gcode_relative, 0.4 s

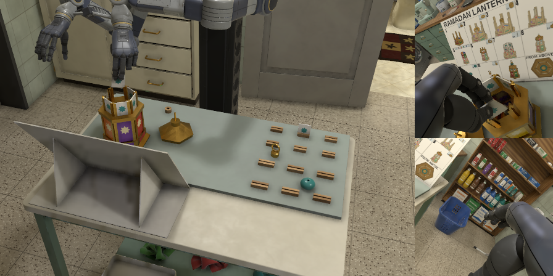R 421 -431 1004, 42 5 -90, 90 9 43, 96, tips 15 -12 123, 21 106 124, 4 106 125, -13 107 122, -28 104 102. L 546 -104 1071, 17 -6 -98, -81 -57 -11, 0, tips 15 -41 123, 24 -52 125, 6 -52 125, -10 -43 56, -22 -42 50. Base. Camera 1598 583 1813, -73 -27 -63, -35 94 1

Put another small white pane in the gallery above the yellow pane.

T2 G91 G1 X1.1 Y-2.2 Z-7.9 A4.9 B3.2 C0.1 S0.5
